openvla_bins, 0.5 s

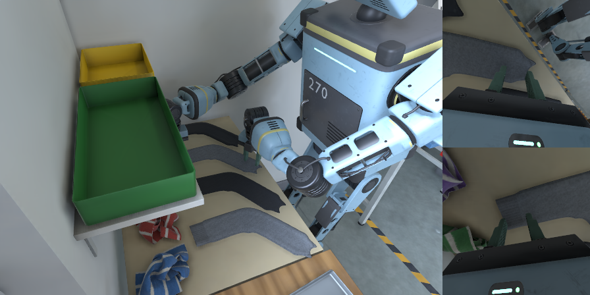R -188 26 1095, 0 77 64, 93 -23 28, 41. L 123 51 1079, -1 76 65, 83 36 -42, 41. Base. Camera 1553, 1 -76 -65

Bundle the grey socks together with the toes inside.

126 129 131 128 128 128 94 127 129 131 128 128 128 95 128 128 128
